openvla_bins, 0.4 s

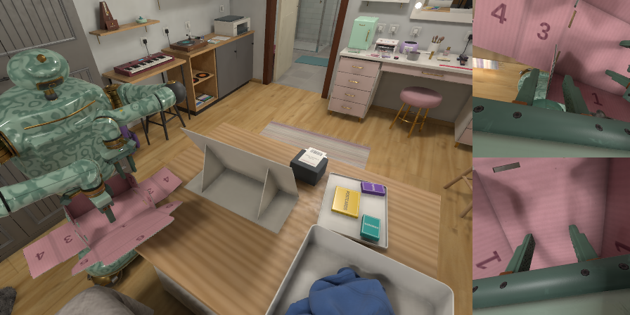R -465 206 899, 2 78 62, -75 -40 53, 54. L -419 57 964, 14 84 52, -61 49 -62, 38. Base. Camera 727, -2 -78 -62

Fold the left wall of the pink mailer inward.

128 128 128 128 128 128 126 130 141 136 128 128 128 59 128 128 128
